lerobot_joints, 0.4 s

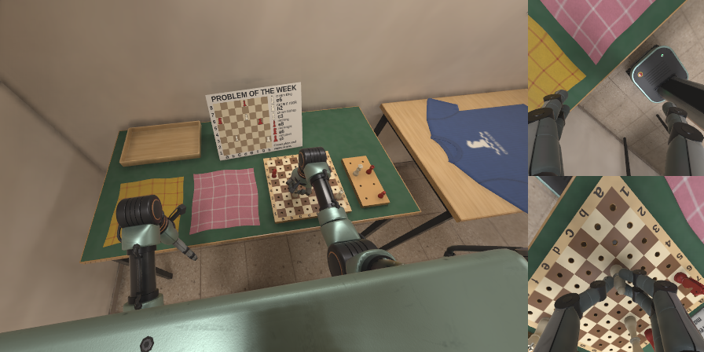R joints 14 -3 77 0 -87 -45, 514 -207 71, 7 5 -100, 70 71 9, 4, tips 0 -10 145, 12 12 146, -12 11 146. L joints -11 -2 122 -2 -111 43, 345 232 158, 0 0 -100, -72 -70 0, 126, tips 0 75 145, 12 -74 147, -12 -74 147. Torso joints 861. Base. Head -9 57. Camera 121 -10 829, 53 -8 -84, -15 -99 0
{"right_j1.pos": 14.5, "right_j2.pos": -2.7, "right_j3.pos": 76.7, "right_j4.pos": 0.1, "right_j5.pos": -86.9, "right_j6.pos": -44.5, "right_grip.pos": 3, "right_thumb_x.pos": 0.0, "right_thumb_y.pos": -10.0, "right_thumb_z.pos": 144.6, "right_index_x.pos": 11.5, "right_index_y.pos": 11.7, "right_index_z.pos": 145.9, "right_middle_x.pos": -11.5, "right_middle_y.pos": 11.2, "right_middle_z.pos": 146.1, "left_j1.pos": -11.0, "left_j2.pos": -1.9, "left_j3.pos": 121.5, "left_j4.pos": -2.0, "left_j5.pos": -110.5, "left_j6.pos": 43.2, "left_grip.pos": 100, "left_thumb_x.pos": 0.0, "left_thumb_y.pos": 75.1, "left_thumb_z.pos": 145.4, "left_index_x.pos": 11.5, "left_index_y.pos": -74.1, "left_index_z.pos": 146.5, "left_middle_x.pos": -11.5, "left_middle_y.pos": -74.1, "left_middle_z.pos": 146.5, "t1.pos": 861.4, "forward.pos": 0.0, "left.pos": 0.0, "turn_left.pos": 0.0, "pan.pos": -8.5, "tilt.pos": 57.2}

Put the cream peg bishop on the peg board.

{"right_j1.pos": 14.4, "right_j2.pos": -2.7, "right_j3.pos": 77.3, "right_j4.pos": 0.1, "right_j5.pos": -87.4, "right_j6.pos": -44.5, "right_grip.pos": 7, "right_thumb_x.pos": 0.0, "right_thumb_y.pos": -12.9, "right_thumb_z.pos": 145.0, "right_index_x.pos": 11.5, "right_index_y.pos": 14.9, "right_index_z.pos": 145.9, "right_middle_x.pos": -11.5, "right_middle_y.pos": 14.4, "right_middle_z.pos": 146.1, "left_j1.pos": -11.0, "left_j2.pos": -1.9, "left_j3.pos": 121.5, "left_j4.pos": -2.0, "left_j5.pos": -110.5, "left_j6.pos": 43.2, "left_grip.pos": 100, "left_thumb_x.pos": 0.0, "left_thumb_y.pos": 75.2, "left_thumb_z.pos": 145.4, "left_index_x.pos": 11.5, "left_index_y.pos": -74.1, "left_index_z.pos": 146.5, "left_middle_x.pos": -11.5, "left_middle_y.pos": -74.1, "left_middle_z.pos": 146.5, "t1.pos": 861.3, "forward.pos": 0.1, "left.pos": 0.0, "turn_left.pos": 0.0, "pan.pos": -8.5, "tilt.pos": 57.2}
